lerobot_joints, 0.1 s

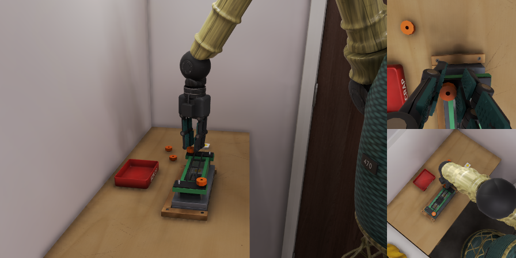R joints 153 -12 -15 127 33 -33 85, 578 -280 984, 1 0 -100, -86 52 0, 25. Torso joints 610. Camera 631 663 1364, -5 -94 -34, -100 5 1
{"j1.pos": 153.4, "j2.pos": -11.7, "j3.pos": -15.1, "j4.pos": 127.0, "j5.pos": 32.5, "j6.pos": -33.2, "j7.pos": 84.5, "grip.pos": 22, "t1.pos": 609.6}

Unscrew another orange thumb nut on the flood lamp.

{"j1.pos": 154.0, "j2.pos": -5.9, "j3.pos": -11.6, "j4.pos": 125.6, "j5.pos": 20.7, "j6.pos": -31.2, "j7.pos": 66.3, "grip.pos": 19, "t1.pos": 609.5}
